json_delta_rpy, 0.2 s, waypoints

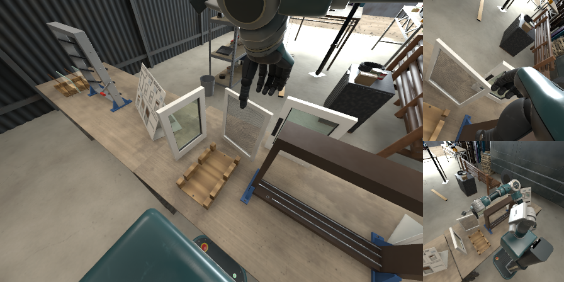R 425 142 407, -1 0 -100, 100 -8 -1, 70, tips 15 4 124, 21 89 125, 4 90 125, -12 90 122, -28 96 107. Base. Head 36 50. Camera 115 44 604, 51 37 -77, 59 -81 0

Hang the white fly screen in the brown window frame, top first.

{"arm": {"position": {"x": 47.3, "y": 21.8, "z": -28.4}, "rotation": {"roll": 0.1, "pitch": -0.5, "yaw": -3.0}, "grip": 0.64, "thumb": {"thumb_x": 0.0, "thumb_y": 8.1, "thumb_z": 0.0}, "index": {"index_x": 0.0, "index_y": -5.6, "index_z": 0.0}, "middle": {"middle_x": 0.0, "middle_y": -4.5, "middle_z": 0.0}, "ring": {"ring_x": 0.0, "ring_y": -5.5, "ring_z": 0.0}, "little": {"little_x": 1.1, "little_y": -10.3, "little_z": 2.6}}}
